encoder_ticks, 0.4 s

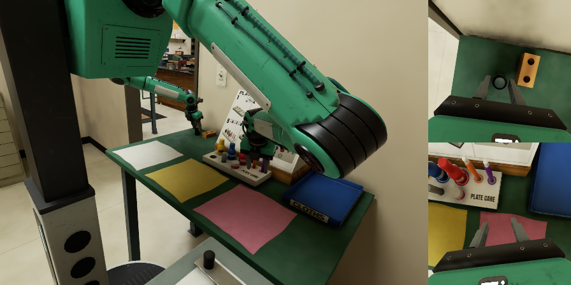R joints 9 56 -50 119 -151 63 -142, 425 -279 117, 33 9 -94, 31 -95 1, 52. L joints 39 35 -60 65 43 -54 31, 687 329 46, 34 1 -94, 1 -100 -1, 41. Torso joints 908. Base. Camera -231 -664 507, 68 63 -38, 69 -72 6
2155,2688,1484,3401,330,2768,429,52,2497,2442,1366,2793,2537,1437,2405,41,908,0,0,2048

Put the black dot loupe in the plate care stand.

2155,2688,1484,3401,330,2768,429,52,2496,2443,1367,2792,2540,1438,2403,34,908,0,0,2048
